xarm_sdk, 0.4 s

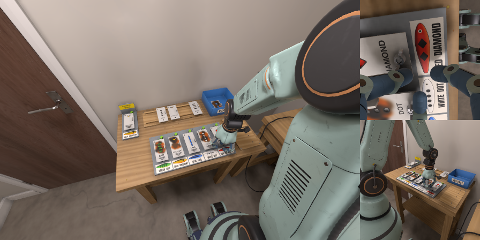R 306 -95 37, 0 0 -100, -79 61 0, 26, tips 0 -18 145, 19 11 147, -20 11 146. Base. Head -16 50. Camera 48 189 621, 62 -18 -77, -28 -96 0
arm.set_servo_cartesian([306.4, -94.7, 36.8, 179.9, -0.3, -127.8])
arm.set_gripper_position(156)
arm.move_thumb(0.0, -18.1, 145.2)
arm.move_index(19.5, 11.1, 146.8)
arm.move_middle(-19.6, 11.2, 146.4)
base.move(0.0, 0.0, 0.0)
head.move(-16.0, 50.0)

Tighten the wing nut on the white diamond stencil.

arm.set_servo_cartesian([322.2, -111.9, 35.4, 179.9, -0.2, -127.6])
arm.set_gripper_position(174)
arm.move_thumb(0.0, -22.7, 146.7)
arm.move_index(19.8, 11.2, 146.9)
arm.move_middle(-19.6, 11.9, 146.8)
head.move(-16.1, 49.9)
